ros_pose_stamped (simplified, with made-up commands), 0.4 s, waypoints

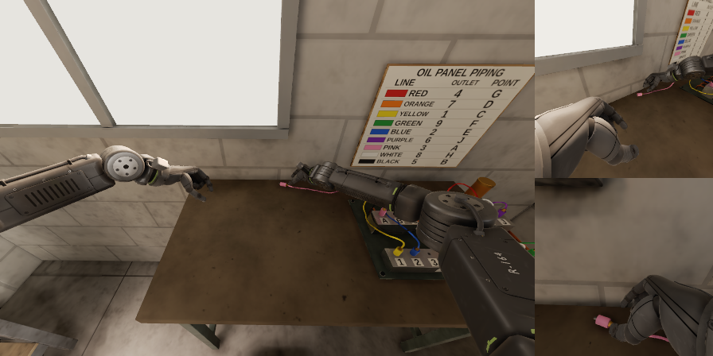R 705 -97 49, 19 60 -78, 95 -31 0, 17, tips 12 19 104, 13 59 105, 5 36 63, -8 33 56, -18 33 50. L 506 170 177, -24 -57 -79, -96 25 11, 17, tips 13 -19 105, 13 -60 105, 6 -37 62, -8 -34 55, -18 -32 50. Base. Head 0 42. Camera 138 1 567, 74 0 -67, 0 -100 0
right_pose: {position: {x: 0.7047, y: -0.0974, z: 0.0489}, orientation: {x: -0.764, y: -0.553, z: -0.267, w: 0.196}}
right_gripper: {position: 0.0167}
right_thumb: {thumb_x: 0.0123, thumb_y: 0.0186, thumb_z: 0.1041}
right_index: {index_x: 0.0130, index_y: 0.0593, index_z: 0.1051}
right_middle: {middle_x: 0.0051, middle_y: 0.0364, middle_z: 0.0625}
right_ring: {ring_x: -0.0084, ring_y: 0.0334, ring_z: 0.0556}
right_little: {little_x: -0.0181, little_y: 0.0325, little_z: 0.0499}
left_pose: {position: {x: 0.5059, y: 0.1696, z: 0.1772}, orientation: {x: 0.594, y: -0.736, z: 0.153, w: 0.286}}
left_gripper: {position: 0.0167}
left_thumb: {thumb_x: 0.0128, thumb_y: -0.0190, thumb_z: 0.1046}
left_index: {index_x: 0.0128, index_y: -0.0602, index_z: 0.1048}
left_middle: {middle_x: 0.0055, middle_y: -0.0365, middle_z: 0.0625}
left_ring: {ring_x: -0.0080, ring_y: -0.0340, ring_z: 0.0550}
left_little: {little_x: -0.0177, little_y: -0.0325, little_z: 0.0500}
base: {forward: 0.0000, left: 0.0000, turn_left: 0.000}
head: {pan: 0.001, tilt: 0.733}

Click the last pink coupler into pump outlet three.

right_pose: {position: {x: 0.7092, y: -0.0851, z: 0.0320}, orientation: {x: -0.763, y: -0.554, z: -0.271, w: 0.194}}
right_gripper: {position: 0.0127}
right_thumb: {thumb_x: 0.0123, thumb_y: 0.0216, thumb_z: 0.1041}
right_index: {index_x: 0.0130, index_y: 0.0573, index_z: 0.1051}
right_middle: {middle_x: 0.0047, middle_y: 0.0365, middle_z: 0.0619}
right_ring: {ring_x: -0.0084, ring_y: 0.0335, ring_z: 0.0556}
right_little: {little_x: -0.0178, little_y: 0.0333, little_z: 0.0507}
left_pose: {position: {x: 0.5059, y: 0.1695, z: 0.1772}, orientation: {x: 0.594, y: -0.736, z: 0.153, w: 0.286}}
left_gripper: {position: 0.0165}
left_thumb: {thumb_x: 0.0127, thumb_y: -0.0192, thumb_z: 0.1045}
left_index: {index_x: 0.0126, index_y: -0.0605, index_z: 0.1049}
left_middle: {middle_x: 0.0055, middle_y: -0.0366, middle_z: 0.0627}
left_ring: {ring_x: -0.0080, ring_y: -0.0340, ring_z: 0.0543}
left_little: {little_x: -0.0174, little_y: -0.0325, little_z: 0.0495}
